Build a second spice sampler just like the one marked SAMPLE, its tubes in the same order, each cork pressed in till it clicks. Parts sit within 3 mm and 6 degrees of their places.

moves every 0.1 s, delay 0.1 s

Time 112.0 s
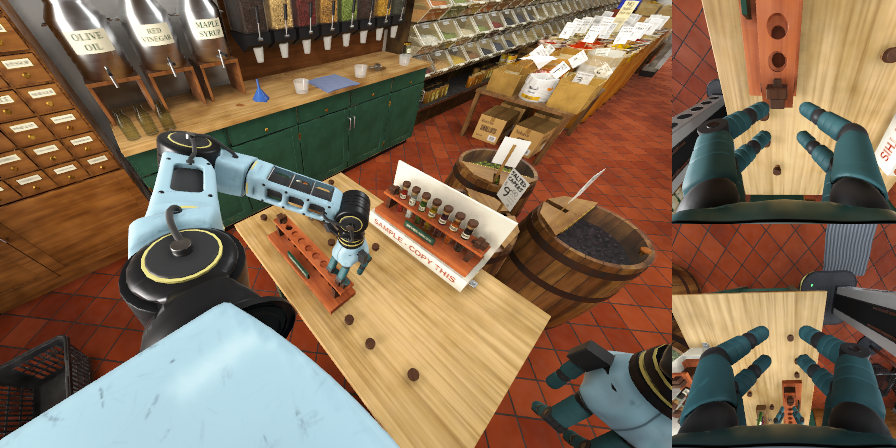C547 R573599260500600500422500437030t519477631i519523631m481523631r481477631e604530191 L507638337500600501576499565030t519523631i519477631m481477631r481523631e434559340 E550547

hold
hold
hold
B500501500
L500499499 B499505500
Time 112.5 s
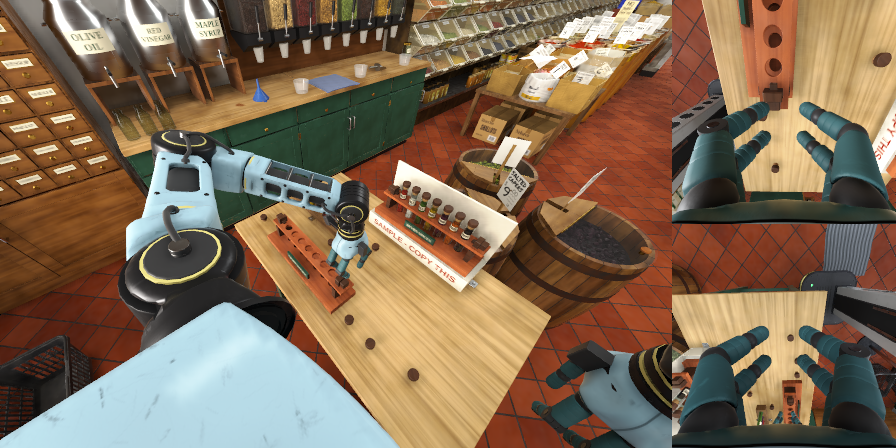C547 R573599260500600500422500437030t519477631i519523631m481523631r481477631e604530191 L507635339500600500576500565030t519523631i519477631m481477631r481523631e434558340 E550547

B498513500
B497523500
B496533500
R496499503 B494541500
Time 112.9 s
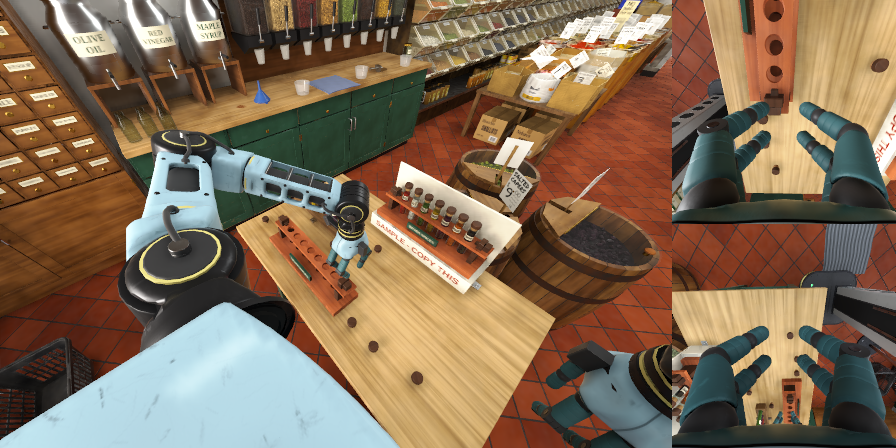C547 R573599260500600500422500437030t519477631i519523631m481523631r481477631e603530192 L507635340500600501576500565030t519523631i519477631m481477631r481523631e432558341 E550547

B493547500
B492553500
B492558500
B491562500
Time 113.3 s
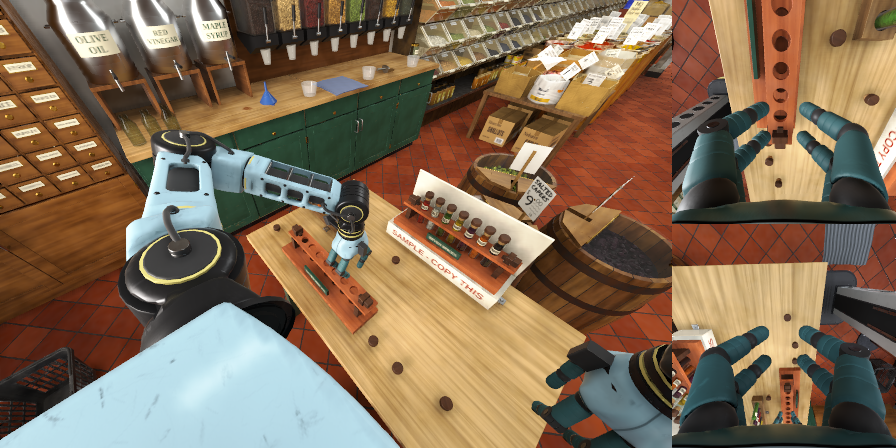C547 R573599260500600500422500437030t519477631i519523631m481523631r481477631e604530191 L507635339500600500576500565030t519523631i519477631m481477631r481523631e433558340 E550547

B491563500
B490564500
B491563500
B491561500
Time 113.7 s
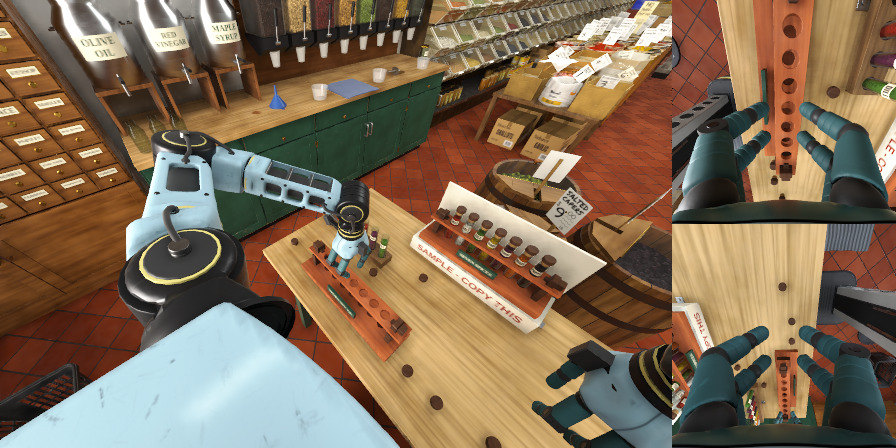C547 R573599260500600500422500437030t519477631i519523631m481523631r481477631e604530191 L507635339500600500576500565030t519523631i519477631m481477631r481523631e434558340 E550547

B492557500
B492551500
B494545500
B495538501
